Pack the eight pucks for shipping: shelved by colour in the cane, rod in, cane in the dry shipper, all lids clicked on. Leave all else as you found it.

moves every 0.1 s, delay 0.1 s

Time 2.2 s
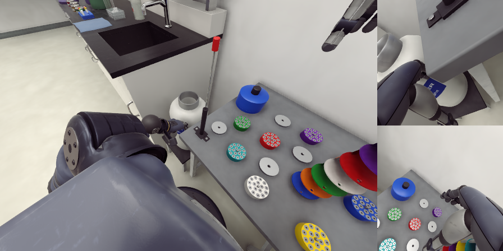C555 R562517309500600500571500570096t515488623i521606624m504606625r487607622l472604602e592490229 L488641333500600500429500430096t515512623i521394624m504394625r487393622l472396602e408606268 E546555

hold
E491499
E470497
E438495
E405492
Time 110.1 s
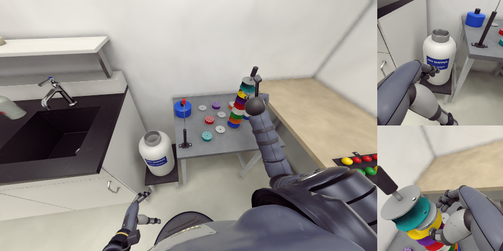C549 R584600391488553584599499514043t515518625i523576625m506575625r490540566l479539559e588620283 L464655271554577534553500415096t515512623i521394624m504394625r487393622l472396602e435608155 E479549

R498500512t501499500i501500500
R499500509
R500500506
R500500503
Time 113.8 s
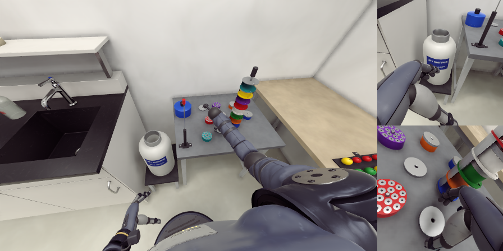C549 R556665391502600501583498555080t515499624i523594625m506594625r490540566l479539559e568616303 L464655271554577534553500415096t515512623i521394624m504394625r487393622l472396602e435608155 E479549

R500512500
R500508500
R500505500
hold
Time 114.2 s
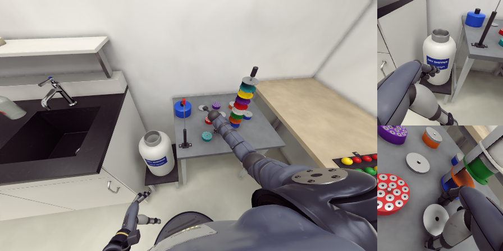C549 R556669391502600501583498555080t515499624i523594625m506594625r490540566l479539559e567617302 L464655271554577534553500415096t515512623i521394624m504394625r487393622l472396602e435608156 E479549

hold
hold
R500503499t500509500i500491500m500491500
Rt500512500i500487500m500488500
R500503499t500512500i500488500m500488500
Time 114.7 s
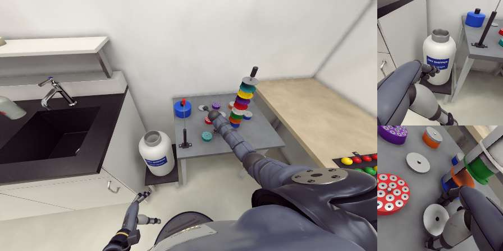C549 R556669392501600501583498555074t515500624i523589625m506590625r490540566l479539559e567617303 L464655271554577534553500415096t515512623i521394624m504394625r487393622l472396602e435608156 E479549

Rt501513500i500488500m500488500
Rt501508500i500495500m500495500
Rt501506501i500499500m500499500r500500499
Rt501515500i500497499m500497499r500500497l500500498
Rt501523499i499492499m500493498
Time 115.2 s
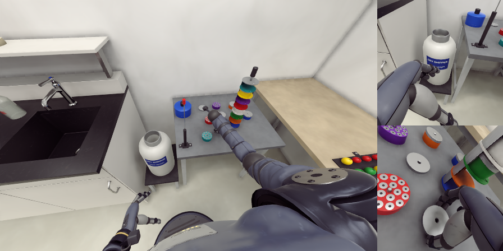C549 R556669392501600501583498555062t514504624i524580626m507581625r490540566l479539559e567617303 L464655271554577534553500415096t515512623i521394624m504394625r487393622l472396602e435608156 E479549

R501501500t501524498i499491499m500491498r500500497l501500497
R501496500t502524498i499490499m499490498r500500497
R501488500500499499500r500500497l501501498e507498501
R499477499i499489499r500500497l500500498
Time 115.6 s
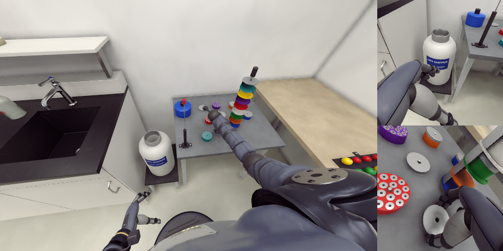C549 R556668391501600501583498555060t515506624i524581625m506582625r490540563l479539557e567617302 L464655271554577534553500415096t515512623i521394624m504394625r487393622l472396602e435608155 E479549

R494474495500498500500r500500497l500500498
R486476490500495500500
R475482483500490500500t501523498r500501497l500501498
R465488477500486500500
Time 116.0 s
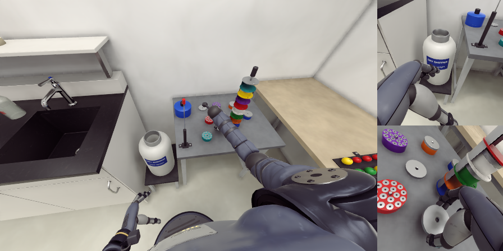C549 R553658389501600501581498559060t515506624i523581625m506581625r491540559l479540554e570617302 L464655271554577534553500415096t515512623i521394624m504394625r487393622l472396602e435608155 E479549

R460492473500484500500
R460494472500484500500r499501499l500501498e501507488
R467496477500487500500e501504492
R478497485499491500500
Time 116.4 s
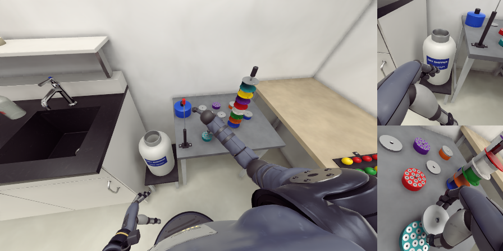C549 R537654378501600502566497575060t515506624i523581625m506581625r490541557l479541552e571620296 L464655271554577534553500415096t515512623i521394624m504394625r487393622l472396602e435608155 E479549

R488499492499495500500t500523498m501490498r500501499
R495500497
hold
R500499500
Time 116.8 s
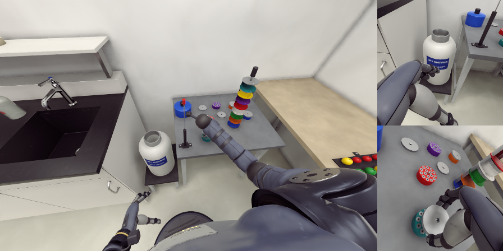C549 R531654373502600502559498581060t514506624i524580625m507582625r490542556l478541551e571621295 L464655271554577534553500415096t515512623i521394624m504394625r487393622l472396602e435608155 E479549

hold
hold
R500503501500500501500t502521498i499490499m499491498r500501500
R500507502500500502500t501518499i499492499m499492499
R501511502t501516499i499493499m500493499
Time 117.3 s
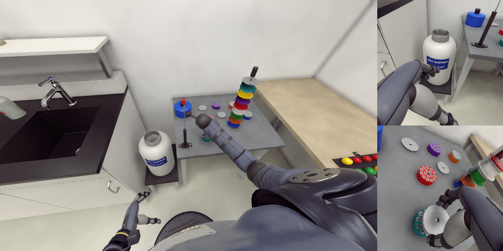C549 R531654374501600502559498581060t514506624i524580625m507582625r490542556l478541551e571621295 L464655271554577534553500415096t515512623i521394624m504394625r487393622l472396602e435608155 E479549

R501512502500500501500t501514499
R500512501t501513500i499493500m500493499
R500511501t502519499i499491499m500491498
R500510500t503537494i499482498m499483496r500500501l500500501
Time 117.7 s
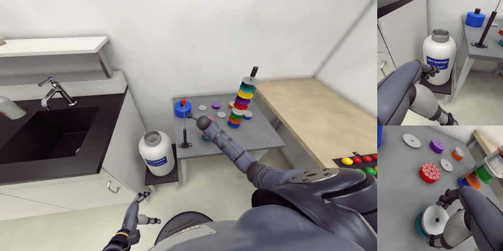C549 R531659374499600501559499581060t514506624i523581625m507582625r490543556l478541551e570622293 L464655271554577534553500415096t515512623i521394624m504394625r487393622l472396602e435608155 E479549

R500510500t505554484i498473494m499474492
R500511499t505557481i498471493m499472491
R501513499t506558480i497471493m499472491r500500499
R501516499l500500499
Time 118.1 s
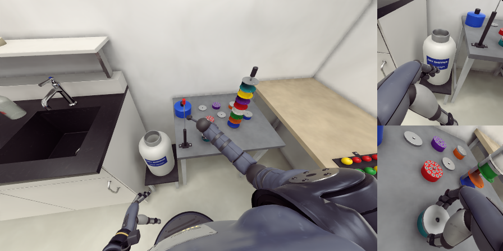C549 R531662375499600502559499581058t514508624i524580625m506581625r490543557l478541552e570622293 L464655271554577534553500415096t515512623i521394624m504394625r487393622l472396602e435608156 E479549

R501517499
R501516499
Rt506556481i498472493m500473491
Rt506554482i498473493m500474492
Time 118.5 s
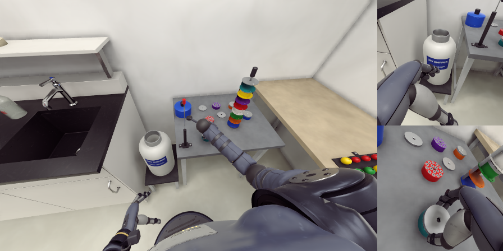C549 R531663376499600503559498581058t514507624i523579625m505581624r490543556l478541551e570622294 L464655272554577534553500415096t515512623i521394624m504394625r487393622l472396602e435608157 E479549

Rt506552484i498474494m500475493
Rt504541492i499481497m501481496
R501511498t501515499i500494499m500494499
R501506498t500499500i500501500m500501500
R501503499t500498500i499502500m499502500
R501499499t500497500i499503500m500503500
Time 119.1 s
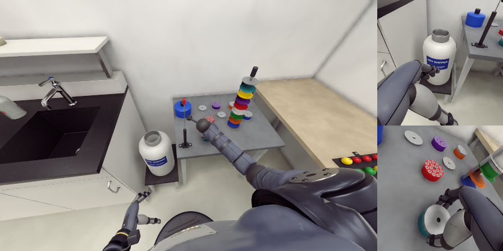C549 R531663375499600502559499581062t514505624i524581625m505582624r490543556l478541551e570622293 L464655271554577534553500415096t515512623i521394624m504394625r487393622l472396602e435608156 E479549

R500492498t500497499i499504500m500504500
R500486499500500501500t500492499i500512500m500511500r500500503l501499504
R501483499502500503500t501493500i500513500m501511501r500499504l500499503
R502483499504500505500t501497501i500508500m501507501r500498507l501498506
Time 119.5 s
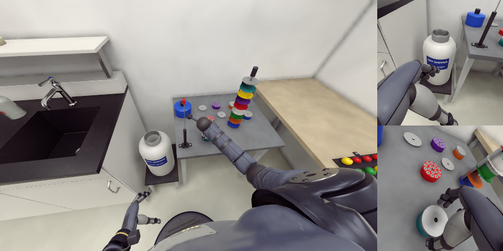C549 R531659374498600502559500581076t514499623i523590625m505590625r490542558l478541553e570622293 L464655271554577534553500415096t515512623i521394624m504394625r487393622l472396602e435608156 E479549

R504489497508500511500i500502500l500499503e519502485
R506495495512500516500t500502500r499501503l500500503e525504474
R508500494514500519500t500502500r500500502l500500502e527505465
R507503494515500520500r500500502l501499502e525504461
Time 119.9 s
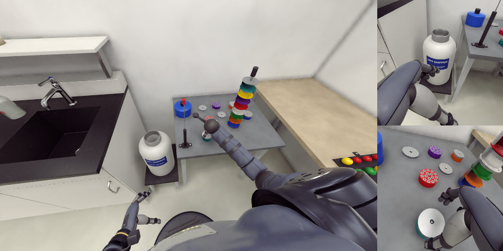C549 R532655373480597515559500581082t515498624i523595625m506595625r490541563l478540557e577623286 L464655271554577534553500415096t515512623i521394624m504394625r487393622l472396602e435608155 E479549

R507504494516500521500r500499502l501499502e523502459
R506504494516500521500e519502459
R506504494515500519500e513501462
R506503495513500517500
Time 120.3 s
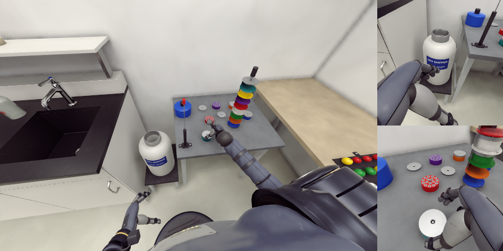C549 R534656372452581535559500581081t515499624i523595625m506595625r490541566l479539559e587624270 L464655271554577534553500415096t515512623i521394624m504394625r487393622l472396602e435608155 E479549

R504503496509500512500
R502502498506500508500
R500501499
hold
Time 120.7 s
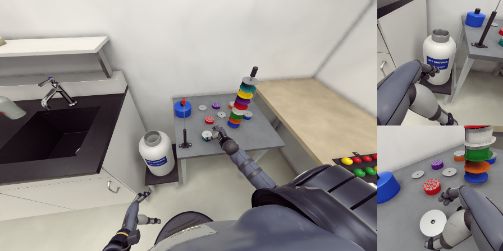C549 R535657371440567544559500581081t515499624i523595625m506595625r490541566l479539559e589625260 L464655271554577534553500415096t515512623i521394624m504394625r487393622l472396602e435608155 E479549

hold
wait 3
R500500501
hold
hold
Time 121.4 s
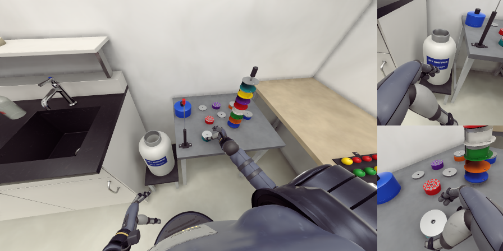C549 R535657371440567544559500581081t515499624i523595625m506595625r490541566l479539559e589625259 L464655271554577534553500415096t515512623i521394624m504394625r487393622l472396602e435608155 E479549

hold
R498505501
R496510502
R495515504
R495518505
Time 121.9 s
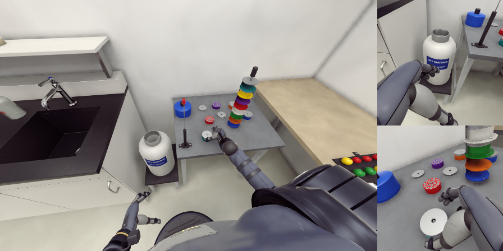C549 R534659371440567544559500581081t515499624i523595625m506595625r490541566l479539559e587626259 L464655271554577534553500415096t515512623i521394624m504394625r487393622l472396602e435608155 E479549

R495517504
R496513502
R497509501
R499506501500501500500
